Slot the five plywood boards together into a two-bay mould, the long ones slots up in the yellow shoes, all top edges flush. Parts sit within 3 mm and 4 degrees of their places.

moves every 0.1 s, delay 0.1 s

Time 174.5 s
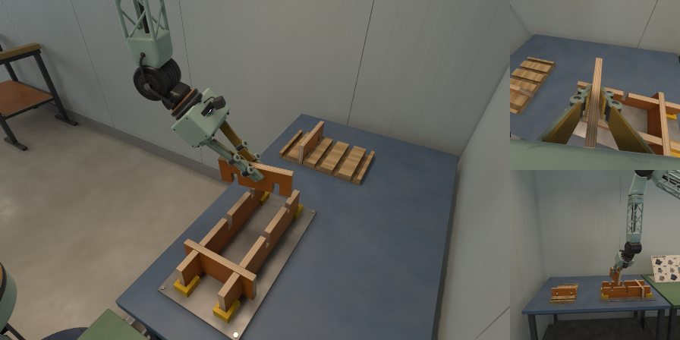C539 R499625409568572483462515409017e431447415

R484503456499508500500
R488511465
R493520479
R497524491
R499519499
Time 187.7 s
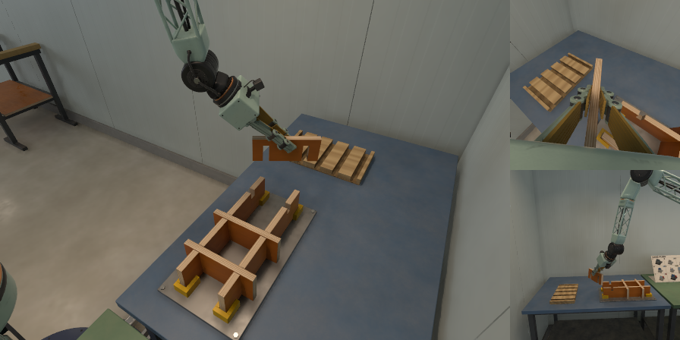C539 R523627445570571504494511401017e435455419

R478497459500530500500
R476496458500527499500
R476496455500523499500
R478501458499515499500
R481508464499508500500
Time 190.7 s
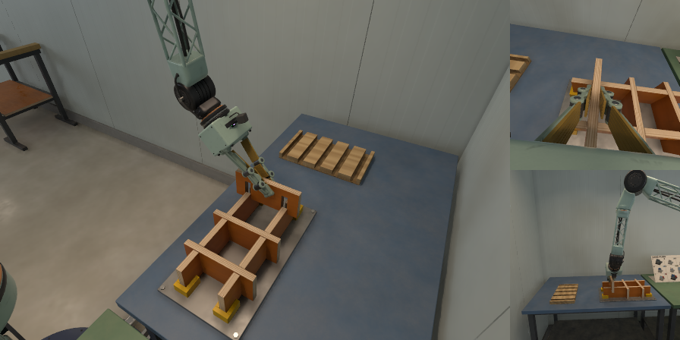C539 R509644416560571463448499415017e437469430

R505503497
R506504497
R503506499502500499500
R499506502503500498500
R498510502505500496500
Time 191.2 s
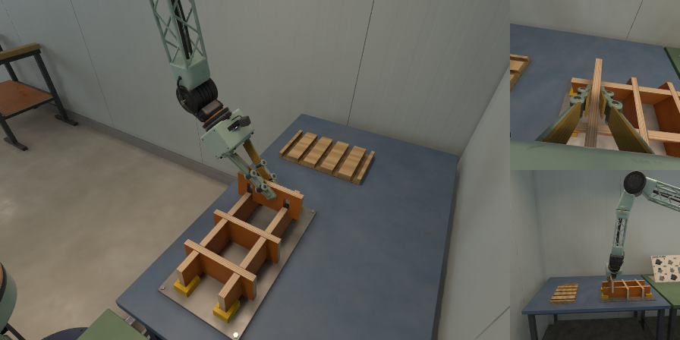C539 R510646415560571464448501415017e438470429

R499514502507500495500
R499515501507500495500
R499513501506499497500
R500511501
R499510500
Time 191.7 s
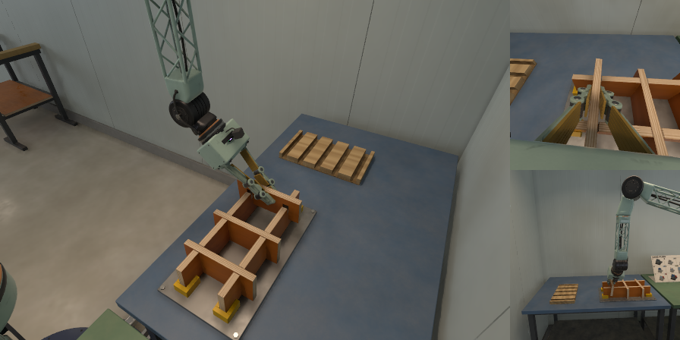C539 R510653416566570471449514415017e441476430

R498506497
R496503495499500501500
R498504496497500503500
R499505499494500504500
R500508500492501505500
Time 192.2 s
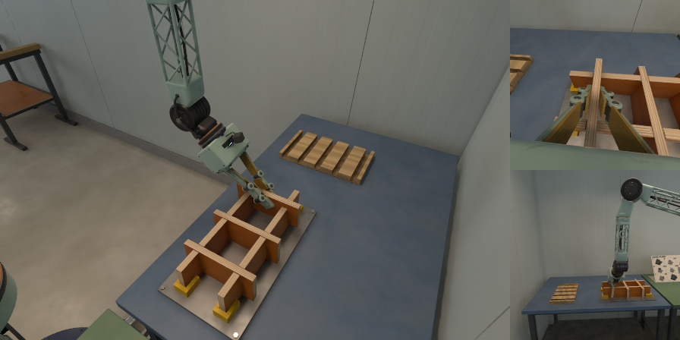C539 R509655415564571470449510415017e442479430

R500511502493500504500
R500511502496499502500
R500509501
R500505501500500500500
hold
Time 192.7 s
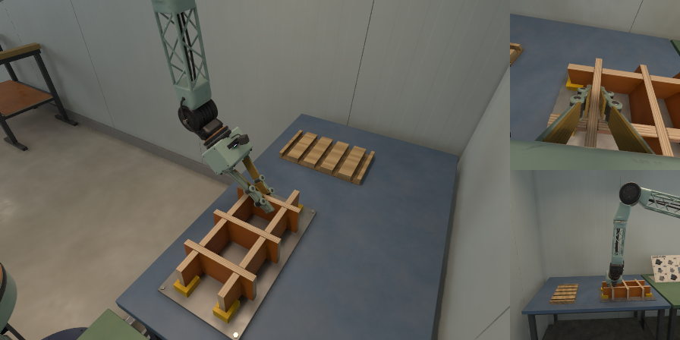C539 R509660415561571463448500414017e442484433

hold
R500502500501500500525
hold
hold
hold
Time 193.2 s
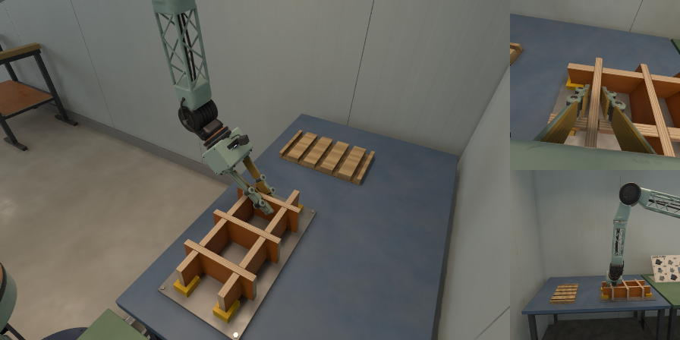C539 R509661416560571463448500415035e442485434

hold
hold
R500499501
R499496501
R498490501
R496481502
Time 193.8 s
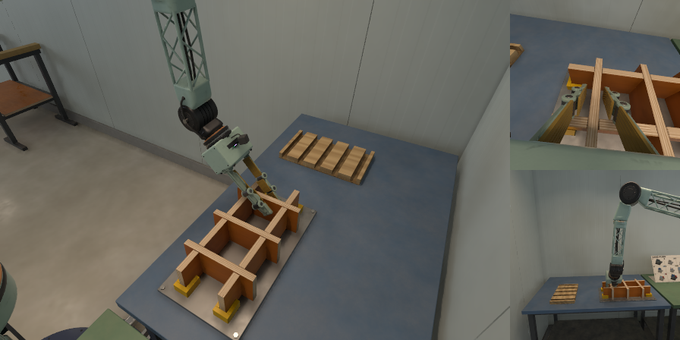C539 R509660416560571464448500415043e442484433

R495471504
R491462506
R488455507499500501500
R485455509
R485459509
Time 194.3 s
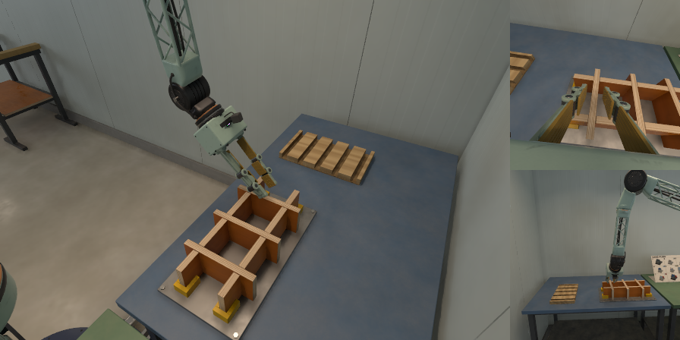C539 R505642419561571465449500414043e435469432

R486465509
R487470508
R489475506
R491480506
R494488504
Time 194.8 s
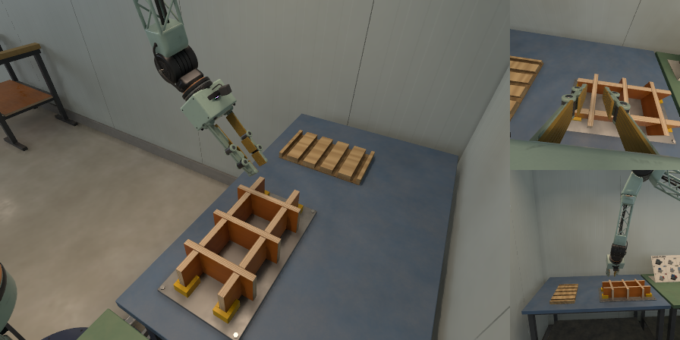C539 R498626423560571464449500414043e424453430

R497495502
hold
R500500499
hold
hold
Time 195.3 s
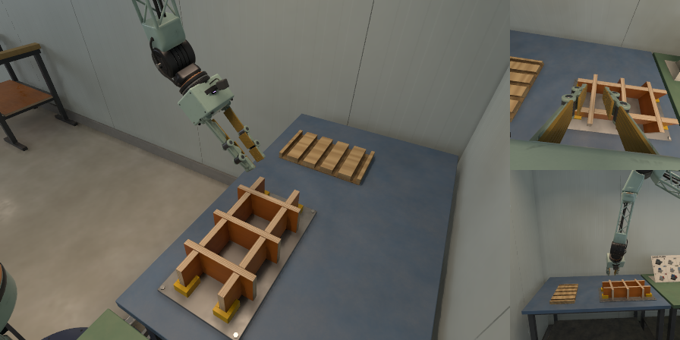C539 R496623423560571464448500414043e421450430

hold
hold
hold
hold
hold
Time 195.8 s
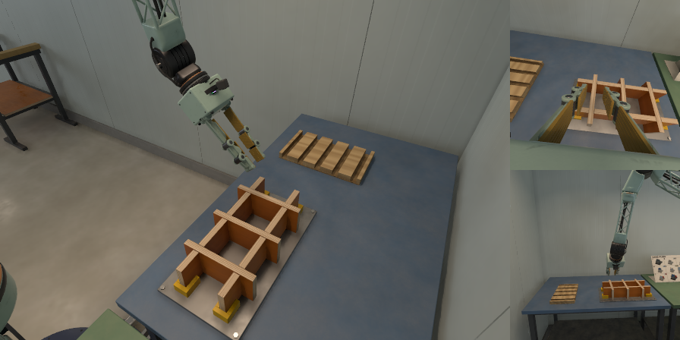C539 R496623423560571463448500414043e421450430

done
